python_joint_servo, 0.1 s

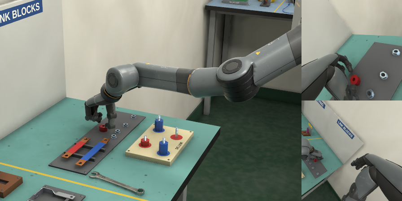R joints 74 71 -28 109 -103 102 -132, 494 -156 453, 0 0 -100, 100 0 0, 96, tips 17 -13 122, 29 106 124, 6 107 125, -18 107 121. L joints 53 29 -57 64 58 -44 3, 716 83 23, 0 0 -100, -80 60 0, 20, tips 17 -21 108, 26 -71 109, 6 -44 75, -13 -40 67. Torso joints 723. Camera 445 1500 719, 8 -92 -39, -100 -9 2
right.servo_j([1.287, 1.245, -0.487, 1.905, -1.791, 1.788, -2.306])
right.gripper.move(0.096)
right.move_thumb(0.017, -0.013, 0.122)
right.move_index(0.029, 0.106, 0.124)
right.move_middle(0.006, 0.107, 0.125)
right.move_ring(-0.018, 0.107, 0.121)
left.servo_j([0.922, 0.508, -0.986, 1.109, 1.021, -0.768, 0.054])
left.gripper.move(0.020)
left.move_thumb(0.017, -0.021, 0.108)
left.move_index(0.026, -0.071, 0.109)
left.move_middle(0.006, -0.044, 0.075)
left.move_ring(-0.013, -0.040, 0.067)
torso.move(0.723)

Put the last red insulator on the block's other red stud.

right.servo_j([1.287, 1.245, -0.486, 1.906, -1.790, 1.789, -2.305])
left.servo_j([0.915, 0.489, -0.992, 1.076, 1.026, -0.745, 0.031])
left.gripper.move(0.019)
left.move_ring(-0.013, -0.041, 0.066)
